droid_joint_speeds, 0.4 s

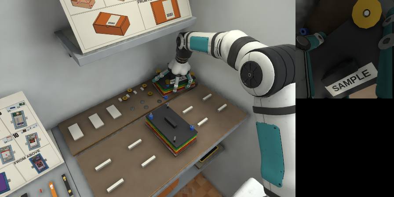R joints 22 34 79 2 57 168, 681 -241 57, 18 -4 -98, -96 19 -19, 119, tips 0 -69 146, 108 -35 133, 36 56 147, -37 56 147, -109 -36 132. Torso joints 534. Base. Camera 186 309 648, 57 -42 -70, -60 -80 -1

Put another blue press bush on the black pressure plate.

[0.04, 0.05, -0.13, 0.00, 0.09, -0.07, 0.34, 0.000, 0.000, 0.000, 0.000, 0.000, 0.000, 0.008, 0.000, 0.000, -0.006, -0.001, 0.000, 0.000, 0.000, 0.000, 0.000, 0.000, 0.000, 0.002]
